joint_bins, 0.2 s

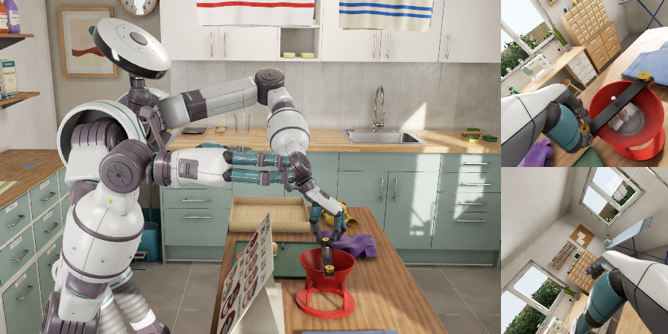R joints 26 42 52 123 66 -68 79, 548 -599 1393, 79 61 -6, 61 -79 3, 119, tips 21 -14 152, 30 130 154, 6 130 155. L joints 126 30 -126 113 51 -54 92, 691 26 982, -1 2 -100, -99 16 1, 16, tips 22 -39 154, 34 -74 155, 8 -76 155. Torso joints 511. Base. Camera 640 -1474 1612, -13 96 -26, 99 13 1

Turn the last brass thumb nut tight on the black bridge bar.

129 128 129 128 129 128 128 255 128 128 128 128 128 128 128 128 128 138 131 114 122 145 182 60 4 128 128 128 128 128 128 128 128 128 127 128 128 128
